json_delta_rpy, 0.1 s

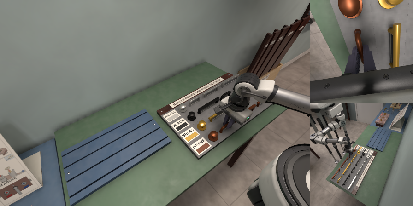R 498 -238 54, 2 0 -100, 100 1 2, 10. Base. Camera 310 203 613, 63 -32 -71, -53 -85 -8

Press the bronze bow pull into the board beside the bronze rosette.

{"arm": {"position": {"x": 0.0, "y": 0.0, "z": -2.4}, "grip": 0.00}}
